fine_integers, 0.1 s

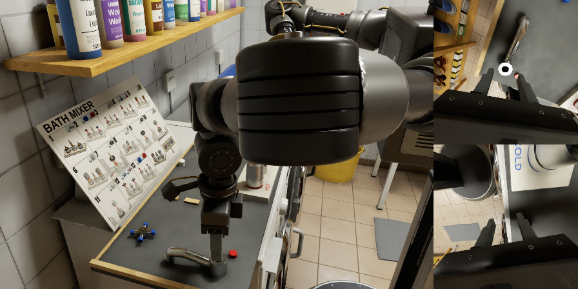R 340 -168 897, 0 0 -100, 99 13 0, 47. L 420 383 940, 0 -1 -100, 21 -98 1, 50. Base. Camera 274 831 1407, 27 -84 -47, -95 -31 -1
34010,-16776,89658,20772,23563,4,4678,41952,38268,93980,31189,3274,-12,5049,0,0,0

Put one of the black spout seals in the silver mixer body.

34060,-16828,89622,20778,23571,5,4678,41936,38404,93461,31289,3227,-26,5049,3,1,2
